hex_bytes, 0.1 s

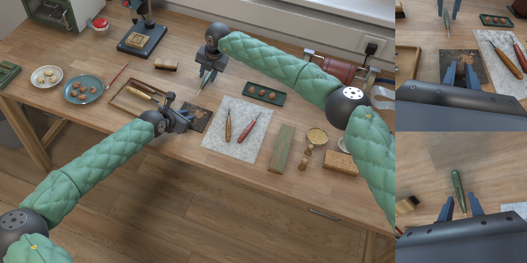R 57 1048 1022, -13 99 5, 91 14 -38, 35. L -12 1050 831, 54 57 62, 76 0 -65, 23. Camera 1075, 2 81 59, 100 -2 0

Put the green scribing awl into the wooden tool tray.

7FE800821800800800AE8801801801800800800CE9
